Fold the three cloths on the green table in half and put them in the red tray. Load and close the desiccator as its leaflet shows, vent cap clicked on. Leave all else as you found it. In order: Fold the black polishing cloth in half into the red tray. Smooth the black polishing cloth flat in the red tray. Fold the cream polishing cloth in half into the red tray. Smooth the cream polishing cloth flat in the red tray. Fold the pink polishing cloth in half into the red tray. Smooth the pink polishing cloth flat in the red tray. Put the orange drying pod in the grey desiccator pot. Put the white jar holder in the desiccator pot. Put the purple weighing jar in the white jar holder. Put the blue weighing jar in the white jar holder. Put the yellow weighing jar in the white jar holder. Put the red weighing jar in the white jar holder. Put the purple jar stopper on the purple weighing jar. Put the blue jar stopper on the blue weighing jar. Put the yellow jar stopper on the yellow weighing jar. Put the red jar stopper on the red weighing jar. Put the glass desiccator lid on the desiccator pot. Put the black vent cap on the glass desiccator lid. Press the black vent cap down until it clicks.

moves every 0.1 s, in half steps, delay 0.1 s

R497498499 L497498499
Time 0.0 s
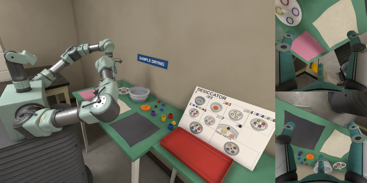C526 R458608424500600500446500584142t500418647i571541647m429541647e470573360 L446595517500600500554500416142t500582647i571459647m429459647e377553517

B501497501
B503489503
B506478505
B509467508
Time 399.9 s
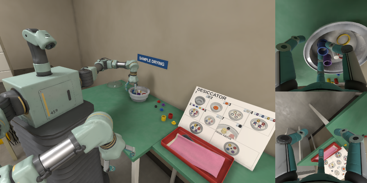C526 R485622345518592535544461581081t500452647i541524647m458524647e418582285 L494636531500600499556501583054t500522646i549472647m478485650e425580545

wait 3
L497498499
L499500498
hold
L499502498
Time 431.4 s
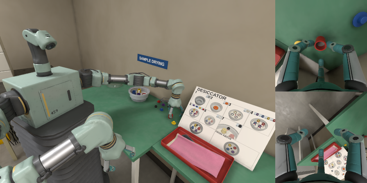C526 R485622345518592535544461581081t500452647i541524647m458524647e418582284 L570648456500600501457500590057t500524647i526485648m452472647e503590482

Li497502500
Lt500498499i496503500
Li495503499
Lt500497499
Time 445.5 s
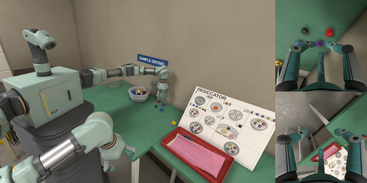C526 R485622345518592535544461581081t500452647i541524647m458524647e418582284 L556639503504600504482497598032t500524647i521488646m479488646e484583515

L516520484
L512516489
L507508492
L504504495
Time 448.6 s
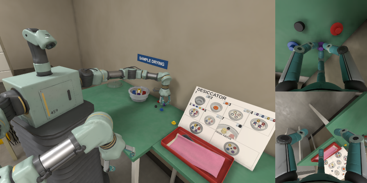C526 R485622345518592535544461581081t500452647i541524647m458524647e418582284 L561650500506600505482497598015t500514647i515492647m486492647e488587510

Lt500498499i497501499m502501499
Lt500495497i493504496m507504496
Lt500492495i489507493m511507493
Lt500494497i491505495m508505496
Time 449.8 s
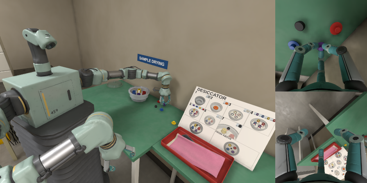C526 R485622345518592535544461581081t500452647i541524647m458524647e418582284 L561648500506600504482497598012t500512647i514492647m487493646e488587510

L495458498
L496454497
L497454499
L497454499
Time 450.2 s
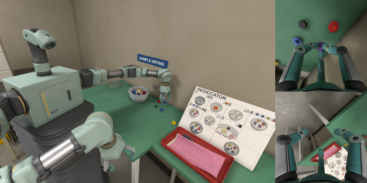C526 R485622345518592535544461581081t500452647i541524647m458524647e418582284 L561642500506600504482497598012t500512647i514492647m487493646e488585511

L497454499
L497454499
L496454497
L493454499i491506494m508503496
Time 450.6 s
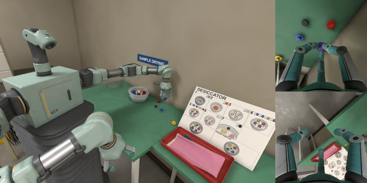C526 R485622345518592535544461581081t500452647i541524647m458524647e418582284 L561634500506600504482497598012t500512647i514492647m487493646e488582511

L488456500
L478458506
L464462509i495502498m507505497
L447472516
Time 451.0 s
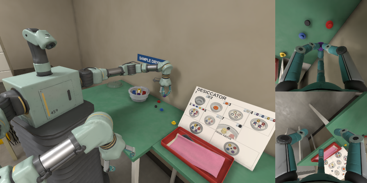C526 R485622345518592535544461581081t500452647i541524647m458524647e418582284 L559627500506600505482497598009t500511647i511494645m488492646e488579512

L436482520499500503500
L428490522
L428494522497500504500
L427494520m506506496
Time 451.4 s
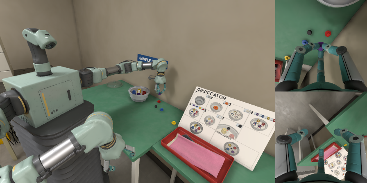C526 R485622345518592535544461581081t500452647i541524647m458524647e418582284 L548624504505600504482497598010t500511647i511494646m488492646e480578520

L428494522497500502500
L425496521
L428496522497500504500
L427494520
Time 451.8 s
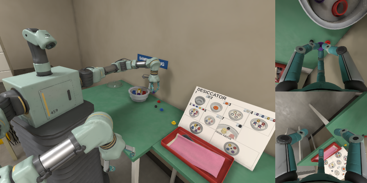C526 R485622345518592535544461581081t500452647i541524647m458524647e418582284 L536624508504600503482498598010t500511647i511494646m488492646e469577529

L428494522t500495497i495501498m506507496
L428494522498500501500e442500532
L428496522497500504500e442504528
L427496520
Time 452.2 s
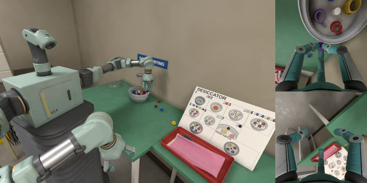C526 R485622345518592535544461581081t500452647i541524647m458524647e418582284 L523624513503600502482498598010t500512646i511493646m488493646e458576535

L428496522497500504500
L434498521
L442500519
L458504512498500501500
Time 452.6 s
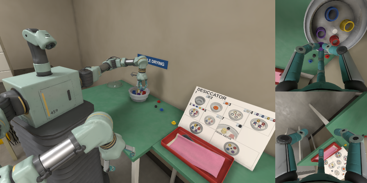C526 R485622345518592535544461581081t500452647i541524647m458524647e418582285 L511624517501600501482499598010t500512646i511493646m488493646e447576540

L473508506
L488510502
L494510501
L497508499
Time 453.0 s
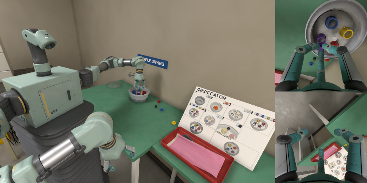C526 R485622345518592535544461581081t500452647i541524647m458524647e418582285 L507626518501600500482500598010t500512646i511493646m488493646e441576542

Li496500499m506507496
L497500499
hold
hold
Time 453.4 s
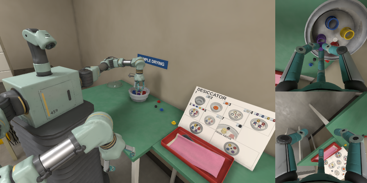C526 R485622345518592535544461581081t500452647i541524647m458524647e418582285 L507627518500600500482500598010t500512646i511493646m487493646e441576542

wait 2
L497498499
L497502499
L497506499
L497508499502500499500
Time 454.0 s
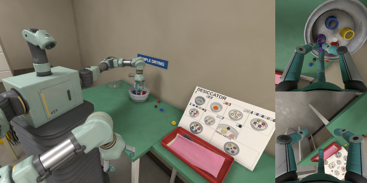C526 R485622345518592535544461581081t500452647i541524647m458524647e418582285 L507627518501600500482500598010t500512646i511493646m487494646e441577542

L496510500
L496510500
L498510501502500499500i497501498m507507495
L497510499
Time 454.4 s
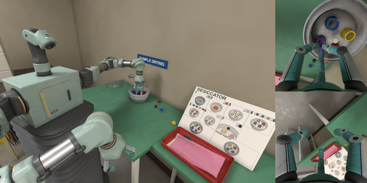C526 R485622345518592535544461581081t500452647i541524647m458524647e418582285 L507629518501600501482499598010t500512646i511493646m487494646e440577542

L497508499
L497506499
hold
hold
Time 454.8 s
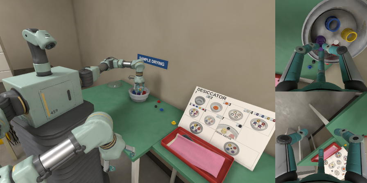C526 R485622345518592535544461581081t500452647i541524647m458524647e418582285 L507631518501600502482499598010t500512646i511493645m487494646e440577542

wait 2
L496498500t499494497i498501499
hold
L496500500
L497500499
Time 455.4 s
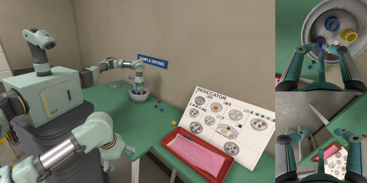C526 R485622345518592535544461581081t500452647i541524647m458524647e418582285 L507632519501600502482499598010t500512646i511493646m487494646e440577542

L497502499
L497502499
L497502499
L497502499
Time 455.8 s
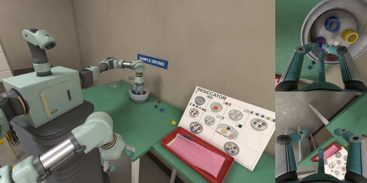C526 R485622345518592535544461581081t500452647i541524647m458524647e418582285 L507633519501600502482499598010t500512646i511493646m487494646e440577542

L497502499
L497504499
Lt499494497i496502498m508508495
L497496499t499493496i495503497m510508494
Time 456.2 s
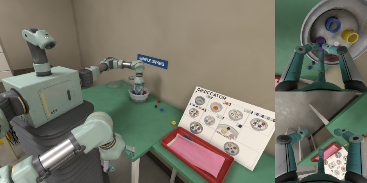C526 R485622345519592535544461581081t500452647i541524647m458524647e418582285 L507633519501600502482499598010t500511646i511493645m487494646e440577542

Lt499493497i495503498
Lt499493497
Lt499493497
hold
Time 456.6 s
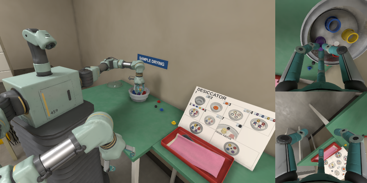C526 R485622345518592535544461581081t500452647i541524647m458524647e418582285 L507633519501600502482499598009t500511646i511493645m488494646e440577542

hold
Lt499494497i498501499m507507496
Lt500496499i499500500m504504498
Lt500499500i499500500m501501500
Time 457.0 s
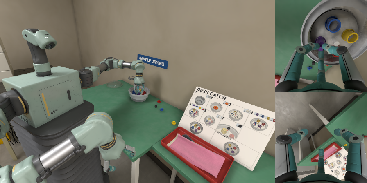C526 R485622345518592535544461581081t500452647i541524647m458524647e418582285 L507633518501600502482499598010t500512646i511493646m487494646e440577542

Lt500501500i501500500m499500500
Lt500503500i502499500m498499500
Lt500504499i503498499m497498499
Lt500508500i506497500m494497500
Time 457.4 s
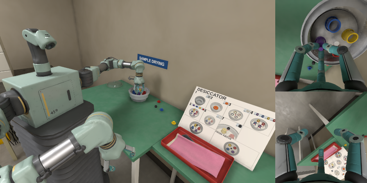C526 R485622345518592535544461581081t500452647i541524647m458524647e418582285 L507633519501600502482499598013t500514646i513493646m486493646e440577542

L497498499t500508500i506496500m493495500
Li505497501m495497501
Lt500503500i503498501m497497501
Li502499501m500499501
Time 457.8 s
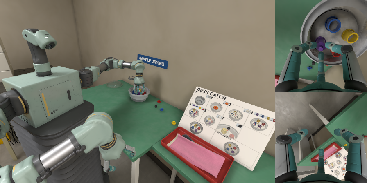C526 R485622345518592535544461581081t500452647i541524647m458524647e418582285 L507633519501600502482499598029t500522646i519489646m480489646e440577542

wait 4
L497494499
L497492499
L497486499
L497480499
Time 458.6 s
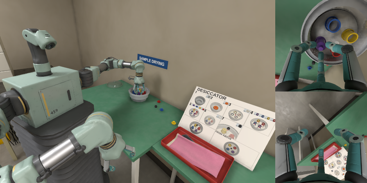C526 R485622345518592535544461581081t500452647i541524647m458524647e418582285 L507633519501600502482499598030t500523646i520489647m480488647e440577542

L497474499
L497472499
L497474499
L497478499
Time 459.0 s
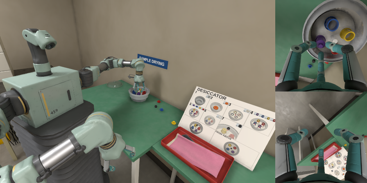C526 R485622345518592535544461581081t500452647i541524647m458524647e418582285 L507629519501600502482499598030t500523646i520489647m480488647e440576542

L497484499
hold
hold
hold
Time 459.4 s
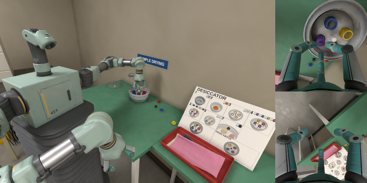C526 R485622345518592535544461581081t500452647i541524647m458524647e418582285 L507627519501600502482499598030t500523646i520489647m480488647e440576542

L500496496t500501500i501499500m499500500
L507496492
L516496484
L528498477
L541498468
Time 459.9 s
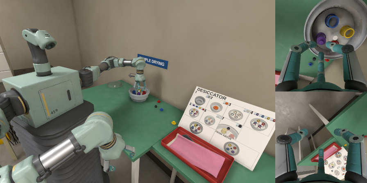C526 R485622345518592535544461581081t500452647i541524647m458524647e418582285 L509627517501600501482499598031t500523646i520488647m479488647e442576541

L549498461
L555496455
L557496454
L557496454
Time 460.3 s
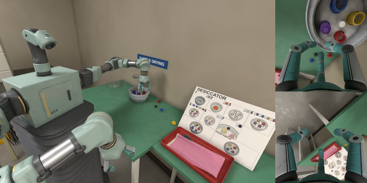C526 R485622345518592535544461581081t500452647i541524647m458524647e418582285 L518627510501600502482499598032t500523646i521488647m479488647e452576538

L555496455498500501500
L555496455
L557498454
L557498454
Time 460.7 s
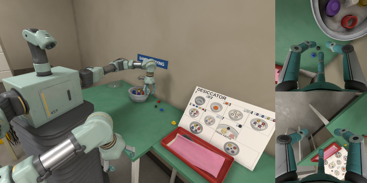C526 R485622345518592535544461581081t500452647i541524647m458524647e418582285 L529627502500600501482499598032t500523646i521488647m479488647e464577532

L557498454
L555500455
L553506456500498500500
L546512463
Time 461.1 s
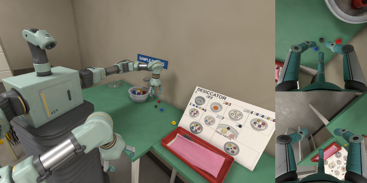C526 R485622345518592535544461581081t500452647i541524647m458524647e418582284 L539627494500600501482499598032t500523646i521488647m479488647e475578525

L536516471e541502466
L527518478
L522518481
L518522483
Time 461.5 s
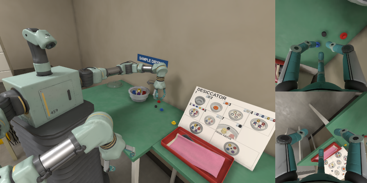C526 R485622345518592535544461581081t500452647i541524647m458524647e418582284 L546631488499600501481499598032t500523646i521488647m479488647e482579518

L516524484
L514526483
L515526485
L515526485
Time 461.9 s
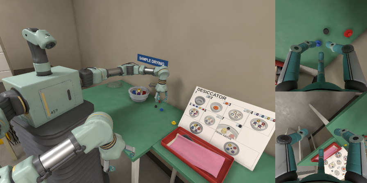C526 R485622345518592535544461581081t500452647i541524647m458524647e418582284 L550636486499600501481499598032t500523646i521488647m479488647e485581515

L515526485
L515526485
L513526486
L511522487
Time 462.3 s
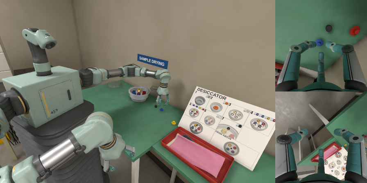C526 R485622345518592535544461581081t500452647i541524647m458524647e418582284 L553641483499600501481499598032t500523646i521488647m479488647e488583512

L508516489
L504510491
L502504495
L501500497
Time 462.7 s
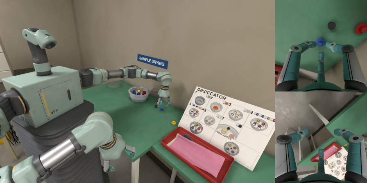C526 R485622345518592535544461581081t500452647i541524647m458524647e418582284 L555645481499600501481499598032t500523646i521488647m479488647e489585509

L499498498
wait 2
L497498499
L497502499
L496506497499502498500
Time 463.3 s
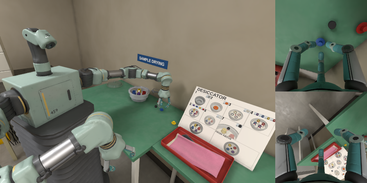C526 R485622345518592535544461581081t500452647i541524647m458524647e418582284 L555645481500600501481499598032t500523646i521488647m479488647e490585509

L496508497
L495510498
L495510498
L496510497
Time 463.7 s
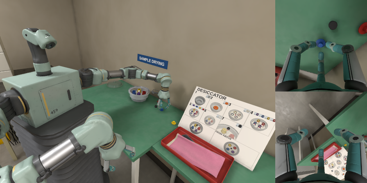C526 R485622345518592535544461581081t500452647i541524647m458524647e418582284 L555647481500600500482500598032t500523646i521488647m479488647e489586509

L496508497
L496508497
L496506497
hold
